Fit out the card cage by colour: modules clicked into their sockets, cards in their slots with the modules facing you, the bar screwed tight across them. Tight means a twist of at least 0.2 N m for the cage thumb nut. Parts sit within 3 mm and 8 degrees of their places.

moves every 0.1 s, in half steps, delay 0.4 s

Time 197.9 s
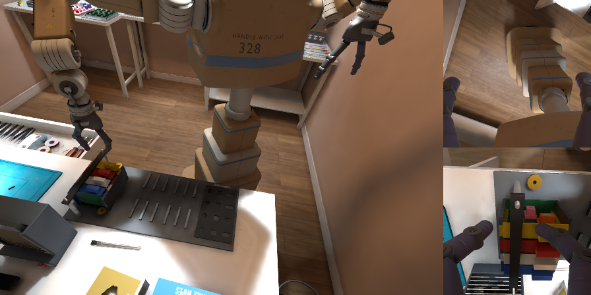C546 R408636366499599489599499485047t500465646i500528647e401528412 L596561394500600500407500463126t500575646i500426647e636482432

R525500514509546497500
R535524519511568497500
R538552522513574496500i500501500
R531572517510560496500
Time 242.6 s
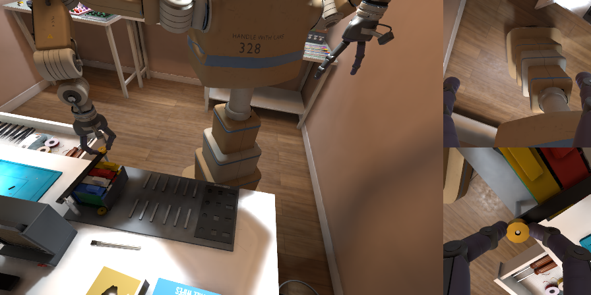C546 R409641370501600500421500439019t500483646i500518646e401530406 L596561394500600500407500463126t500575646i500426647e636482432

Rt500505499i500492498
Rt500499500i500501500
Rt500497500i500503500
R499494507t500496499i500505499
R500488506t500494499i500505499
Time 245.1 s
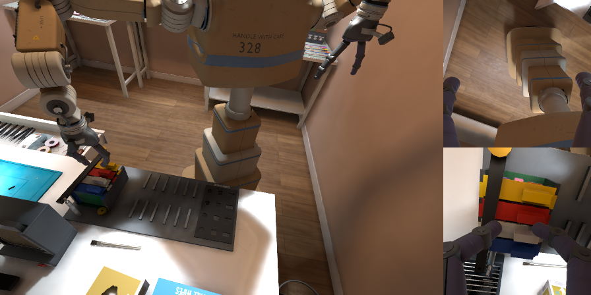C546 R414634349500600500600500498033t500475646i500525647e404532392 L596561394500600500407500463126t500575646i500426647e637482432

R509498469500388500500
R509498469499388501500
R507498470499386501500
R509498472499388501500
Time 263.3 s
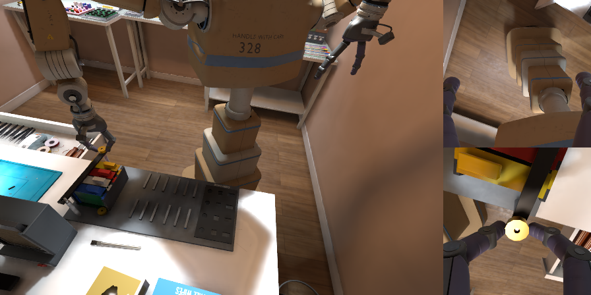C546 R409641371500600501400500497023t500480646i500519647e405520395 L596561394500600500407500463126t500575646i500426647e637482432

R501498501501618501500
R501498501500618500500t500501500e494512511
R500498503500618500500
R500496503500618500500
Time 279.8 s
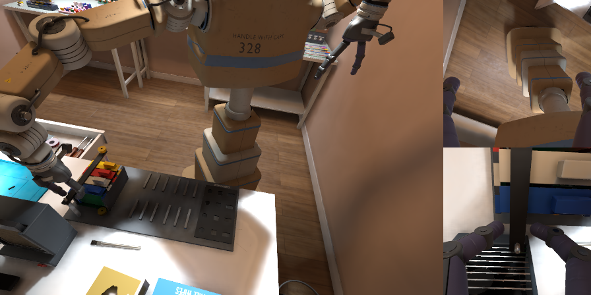C546 R402644326500600500599500485032t500476646i500524646e414551373 L596561393500600500407500463126t500575646i500426647e637482432

R520472503500408500500
R523484503500396500500
R523494500500392500500
R523498500500390500500
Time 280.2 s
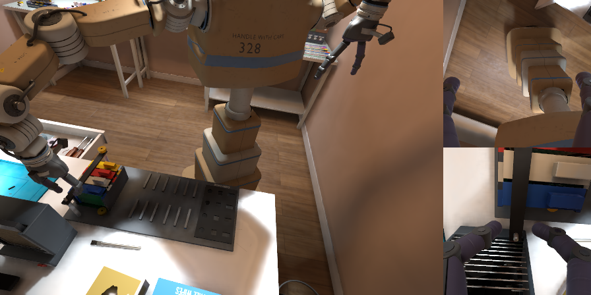C546 R402638326500600500600500495033t500475646i500524647e413548374 L596561394500600500407500463126t500575646i500426647e637482432

R521500502500392500500
R521498502499390501500
R523498500499390499500
R523500500499392499500
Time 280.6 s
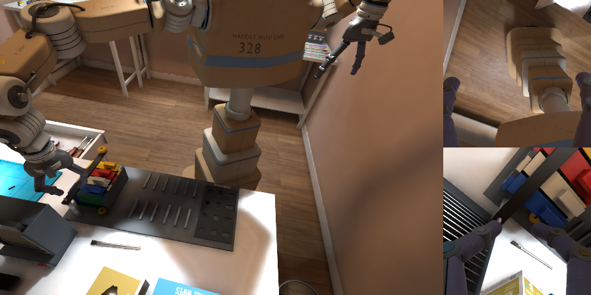C546 R406635326500600501579500562033t500475646i500524647e412546375 L596561394500600500407500463126t500575646i500426647e637482432

R523502500500392500500
R523502500500388500500
R523504503500390500500
R521508502500392500500
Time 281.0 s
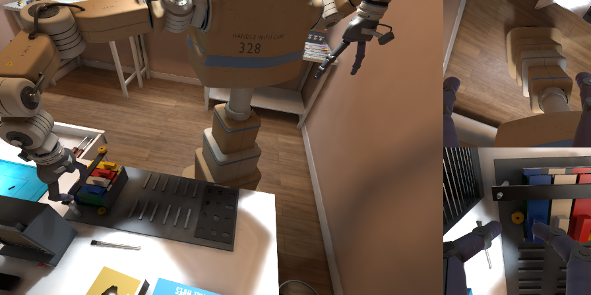C546 R410635325499600500522500598033t500475646i500525647e412546374 L596561393500600500407500463126t500575646i500426647e637482432

R521520502500392500500e509504492
R523530500499398499500
R517538500499424499500
R508540503500458500500
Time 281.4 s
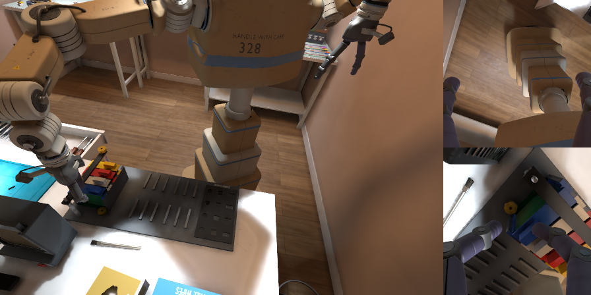C546 R414636325500600500446500584033t500475646i500524647e413546374 L596561393500600500407500463126t500575646i500426647e637482432

R503524503500482500500
hold
R501498504
hold
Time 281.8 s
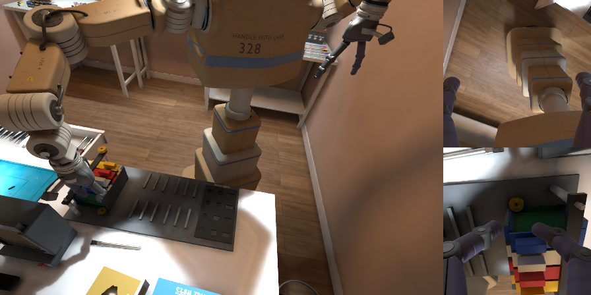C546 R419643324500600500403500522033t500475646i500525647e415548372 L596561394500600500407500463126t500575646i500426647e636482432

R501498501
R506512497499502501500
R509528494
R507542499
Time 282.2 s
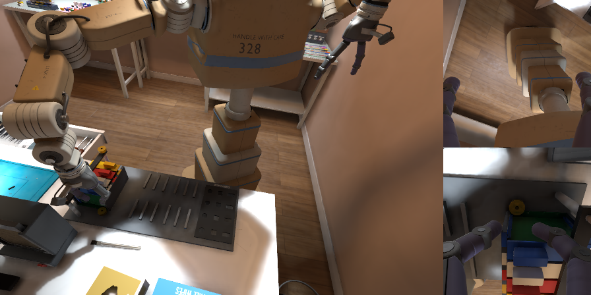C546 R419646324500600501401500514033t500475646i500525647e416550371 L596561393500600500407500463126t500575646i500426647e636482432

R504548501
R501546504
R499540507
R497532508
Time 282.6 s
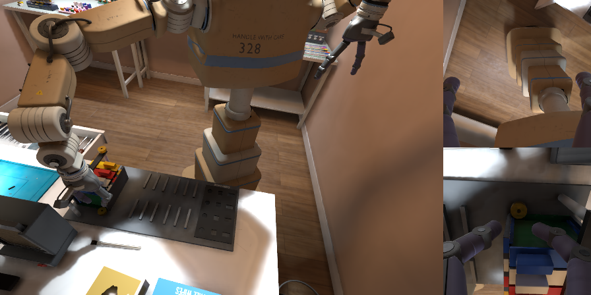C546 R420649324500600500401500515033t500475646i500525647e417552369 L596561394500600500407500463126t500575646i500426647e636482432

R496524507
R499516504
R499510504
R500504503
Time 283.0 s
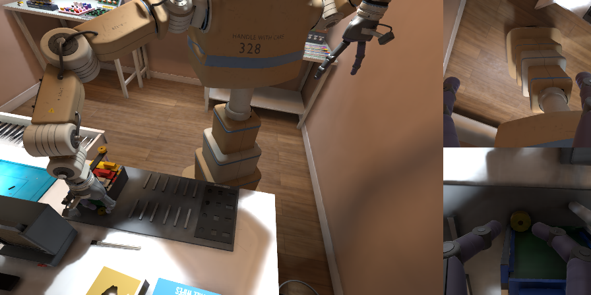C546 R420659324500600500401500515033t500475646i500525647e421557367 L596561393500600500407500463126t500575646i500426647e636482432

hold
hold
hold
Rt500505500i500495500
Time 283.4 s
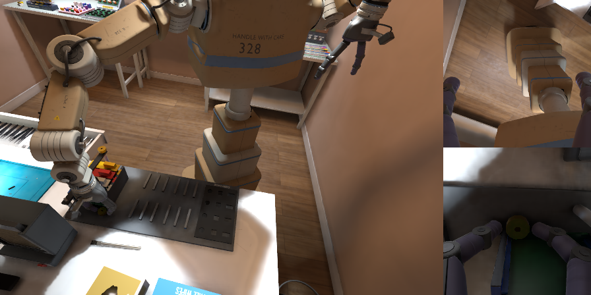C546 R419664324500600500401500515033t500475646i500525647e422560367 L596561393500600500407500463126t500575646i500426647e636482432

hold
Rt500505500i500495500
Rt500505500i500495500
Rt500505500i500495500
Rt500505498i500491497
Rt500510496i500482493
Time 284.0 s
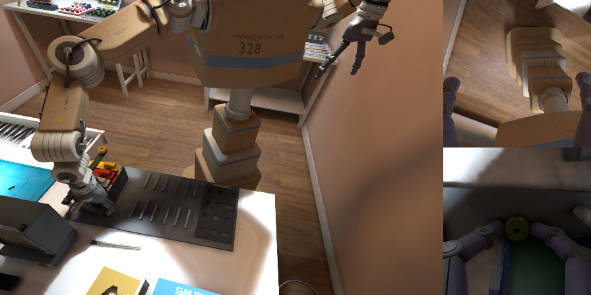C546 R419665324500600500401500515027t500478646i500521647e422560367 L596561393500600500407500463126t500575646i500426647e636482432

Rt500515493i500475489
R503494500i500477490
R501488496t500517493i500476489
R503480492499500499500t500516494i500476490
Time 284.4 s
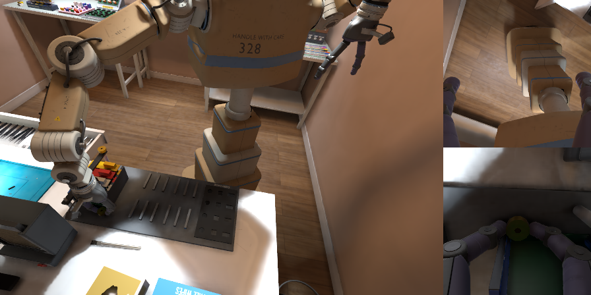C546 R419665324500600500401500515022t500481646i500520647e422560367 L596561394500600500407500463126t500575646i500426647e636482432

R509468489
R510446490
R509418494
R503404500500506500500
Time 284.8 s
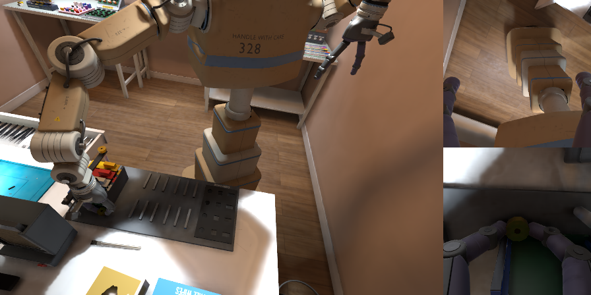C546 R419664324500600500401500515020t500482645i500518646e422560367 L596561393500600500407500463126t500575646i500426647e636482432

R501402504500518500500
R499412507500544500500
R497434511503576500500
R496458513503598500500
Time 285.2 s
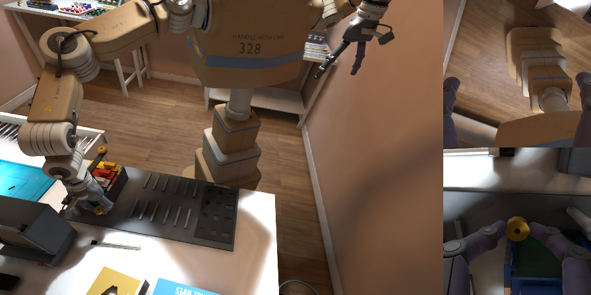C546 R421654321500600499401500515019t500482646i500518646e420554367 L596561393500600500407500463126t500575646i500426647e636482432

R494476511501606499500
R490488513500608500500
R487492510500606500500
R486494508500606500500
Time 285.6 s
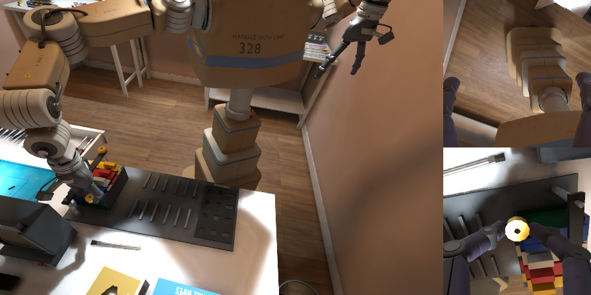C546 R420638322500600499407500536019t500482646i500518646e415547371 L596561394500600500407500463126t500575646i500426647e636482432

R484496507500608500500
R480496505500608500500
R477496503500606500500
R472498500500606500500
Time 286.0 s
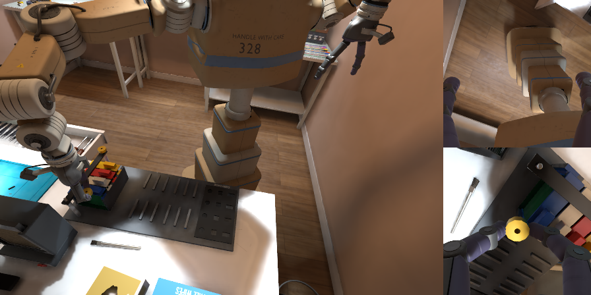C546 R418634324500600500457500590019t500482646i500518646e413546373 L596561393500600500407500463126t500575646i500426647e636482432

R468498495500608500500
R463500486500604500500
R458502477499604501500
R462504478500582503500
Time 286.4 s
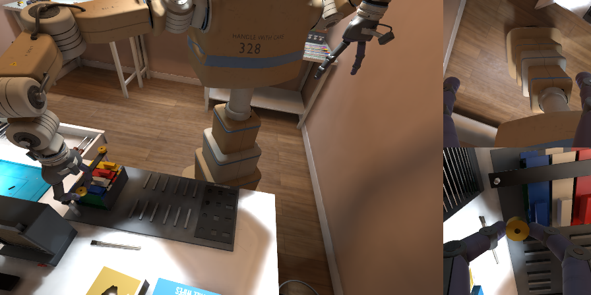C546 R414634324500600500540500592019t500482646i500518646e413546373 L596561393500600500407500463126t500575646i500426647e637482432

R473506484501548501500
R486504494500518500500
R494498500
R499496504
